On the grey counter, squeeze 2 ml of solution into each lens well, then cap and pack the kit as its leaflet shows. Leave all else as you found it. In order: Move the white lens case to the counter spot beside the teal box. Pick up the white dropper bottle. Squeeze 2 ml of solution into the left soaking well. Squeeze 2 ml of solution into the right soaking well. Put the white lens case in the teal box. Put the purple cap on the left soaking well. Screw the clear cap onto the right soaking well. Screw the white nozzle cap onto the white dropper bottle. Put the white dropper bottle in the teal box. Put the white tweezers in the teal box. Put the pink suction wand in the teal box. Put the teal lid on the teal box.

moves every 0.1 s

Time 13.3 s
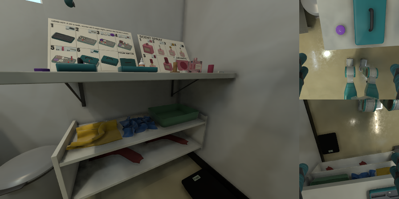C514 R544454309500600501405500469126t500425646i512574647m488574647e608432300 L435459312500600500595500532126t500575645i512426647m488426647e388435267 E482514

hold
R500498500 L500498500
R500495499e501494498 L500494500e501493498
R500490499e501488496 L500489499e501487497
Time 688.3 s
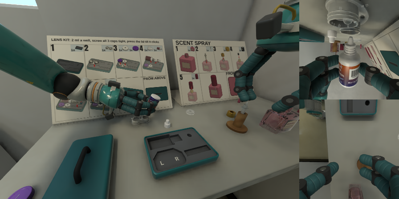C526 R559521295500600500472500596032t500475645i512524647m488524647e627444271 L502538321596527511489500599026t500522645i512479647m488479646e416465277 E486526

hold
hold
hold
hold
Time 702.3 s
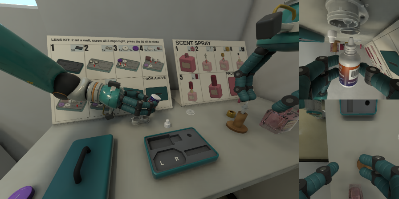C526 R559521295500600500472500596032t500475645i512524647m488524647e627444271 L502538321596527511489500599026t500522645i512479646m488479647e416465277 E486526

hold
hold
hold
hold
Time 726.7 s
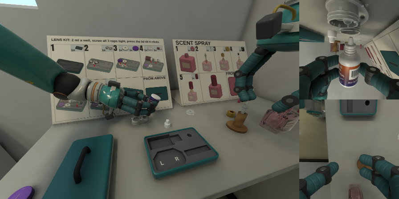C526 R559521295500600500472500596032t500475645i512524647m488524647e627444271 L502538321596527511489500599026t500522645i512479646m488479646e416465277 E486526

hold
hold
hold
hold
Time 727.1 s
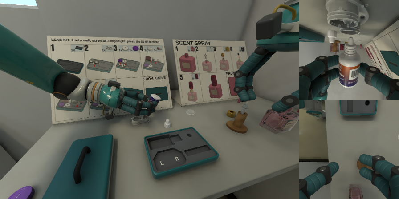C526 R559521295500600500472500596032t500475645i512524647m488524647e627444271 L502538321596527511489500599026t500522645i512479646m488479646e416465277 E486526

hold
hold
hold
hold
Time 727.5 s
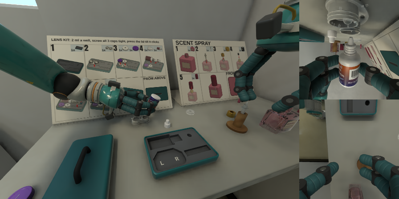C526 R559521295500600500472500596032t500475645i512524647m488524647e627444271 L502538321596527511489500599026t500522645i512479646m488479646e416465277 E486526

hold
hold
hold
hold
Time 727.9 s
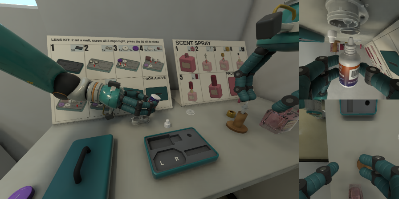C526 R559521295500600500472500596032t500475645i512524647m488524647e627444271 L502538321596527511489500599026t500522645i512479646m488479646e416465277 E486526

hold
hold
hold
hold
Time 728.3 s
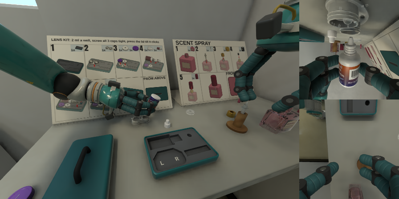C526 R559521295500600500472500596032t500475645i512524647m488524647e627444271 L502538321596527511489500599026t500522645i512479646m488479646e416465277 E486526

hold
hold
hold
hold
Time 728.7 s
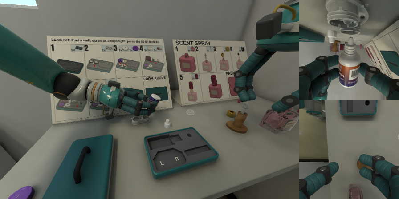C526 R559521295500600500472500596032t500475645i512524647m488524647e627444271 L502538321596527511489500599026t500522645i512479646m488479646e416465277 E486526

hold
hold
hold
hold
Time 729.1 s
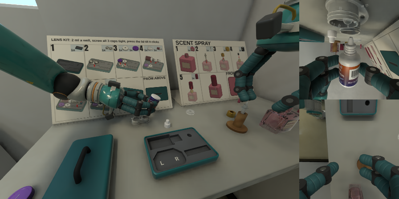C526 R559521295500600500472500596032t500475645i512524647m488524647e627444271 L502538321596527511489500599026t500522645i512479646m488479646e416465277 E486526

hold
hold
hold
hold
